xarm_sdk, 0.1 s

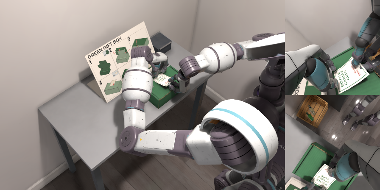R 562 -117 920, 82 1 -58, -58 -1 -82, 0, tips 22 50 153, 30 67 154, 6 67 154. L 661 -121 919, 1 -6 -100, -8 100 -6, 26, tips 21 -35 153, 30 -81 155, 6 -81 154. Camera -141 754 2224, 45 -42 -79, -68 -74 0
right.set_servo_cartesian([562.5, -117.2, 919.6, -125.4, 0.0, -89.1])
right.set_gripper_position(0)
right.move_thumb(21.6, 49.7, 152.7)
right.move_index(30.2, 66.6, 154.5)
right.move_middle(5.6, 67.2, 154.0)
left.set_servo_cartesian([661.0, -121.1, 919.5, -176.5, 0.3, -175.7])
left.set_gripper_position(185)
left.move_thumb(20.9, -34.8, 153.3)
left.move_index(30.1, -81.1, 154.9)
left.move_middle(5.6, -81.1, 154.2)

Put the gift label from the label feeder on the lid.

right.set_servo_cartesian([562.6, -117.0, 918.8, -125.7, 0.3, -89.1])
right.move_thumb(21.9, 55.4, 150.9)
right.move_index(29.6, 63.0, 153.0)
right.move_middle(5.7, 65.4, 153.4)
left.set_servo_cartesian([661.0, -120.7, 919.3, -176.4, 0.2, -175.7])
left.set_gripper_position(181)
left.move_thumb(21.0, -35.1, 153.3)
left.move_index(30.1, -81.4, 154.8)
left.move_middle(5.6, -81.8, 154.3)
